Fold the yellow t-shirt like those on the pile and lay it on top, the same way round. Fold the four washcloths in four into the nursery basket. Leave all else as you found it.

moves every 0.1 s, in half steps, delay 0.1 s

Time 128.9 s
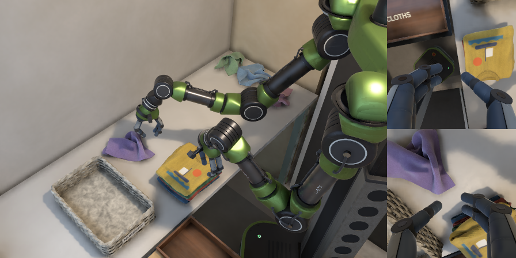C546 R460774508500600500594500534032t500475646i512524647m488524647e562734508 L518746442500600500449500586032t500525646i512476647m488476647e584750402

R496526499
R494534498
R490542498501500498500
R490548498
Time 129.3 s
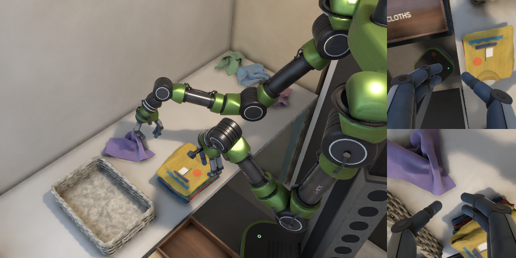C546 R460777508500600500594500534032t500475646i512524647m488524647e562734508 L518746442500600500449500586032t500525646i512476647m488476647e584750402

R488554496
R490558498
R488558496500500500500i500499500m500499500
R488558496
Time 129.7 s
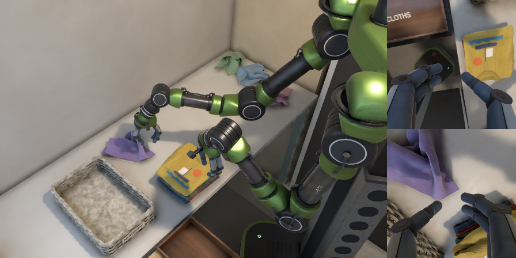C546 R458785508501600501594499534032t500475646i512524647m488524647e560732508 L518746442500600500449500586032t500525646i512476647m488476647e584750402

R488556496501500498500
R491554496
R492550497
R496544499500500500500
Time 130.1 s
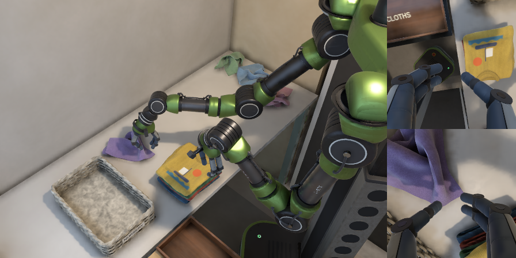C546 R456793507502600501594498534031t500475646i512523646m488523647e557730508 L518746442500600500449500586032t500525646i512476647m488476647e584750402

R497538500
R500532500
R500526500
R501522498
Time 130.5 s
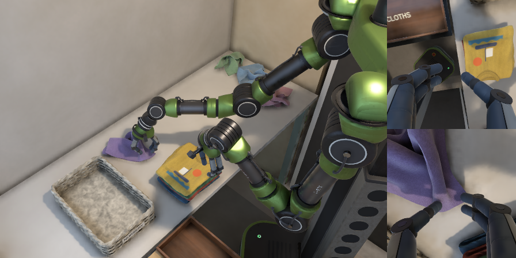C546 R455800507502600501594497534031t500475646i512523646m488523647e555729508 L518746442500600500449500586032t500525646i512476647m488476647e584750402

R501518498
R501518498
R501514498
R500512500
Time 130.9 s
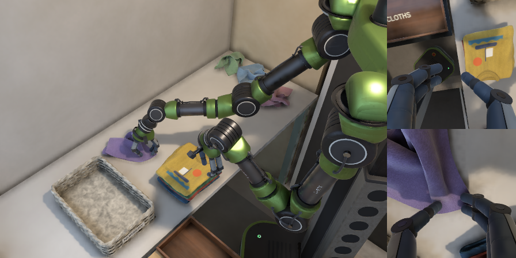C546 R455803507502600501594497534031t500475646i512523646m488523647e554728508 L518746442500600500449500586032t500525646i512476647m488476647e584750402

R503508500
R503506500
hold
hold
hold
